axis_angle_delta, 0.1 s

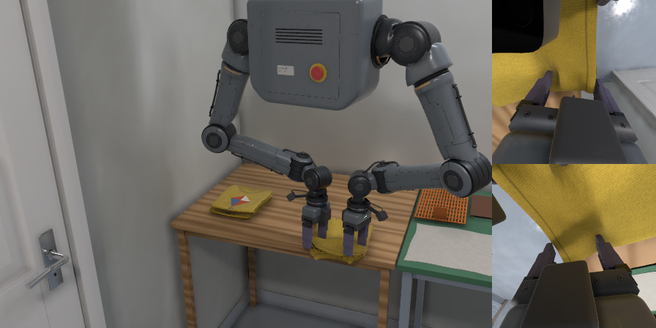R 94 -88 25, -9 1 -100, 99 -6 -9, 80. L 66 39 26, -8 1 -100, -100 6 8, 80. Base. Camera -1193 -651 841, 74 56 -36, 59 -81 -5

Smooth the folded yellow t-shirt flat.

right position: -0.4 0.0 -0.1; rotation: 0.00 0.00 -1.00 1.0; gripper: 8.0
left position: -0.2 0.1 -0.2; rotation: -0.03 0.31 -0.95 1.6; gripper: 8.0
base: 0.0 0.0 0.0
